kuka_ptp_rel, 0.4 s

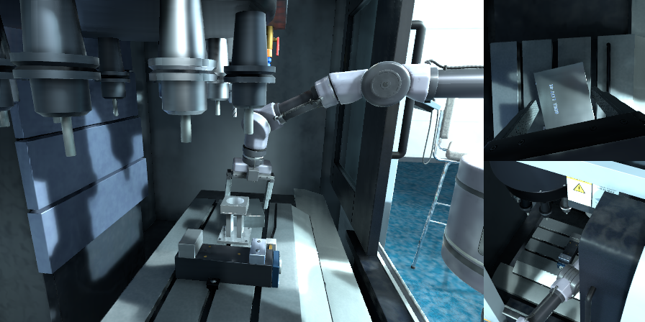R joints 59 83 33 -25 64 -129, 361 -604 52, -1 -20 -98, -84 53 -10, 110. Torso joints 282. Camera 885 50 408, -59 -77 -25, -79 61 1

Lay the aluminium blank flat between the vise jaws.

PTP_REL {A1 0.02, A2 5.10, A3 -7.21, A4 -0.61, A5 2.53, A6 -1.18}
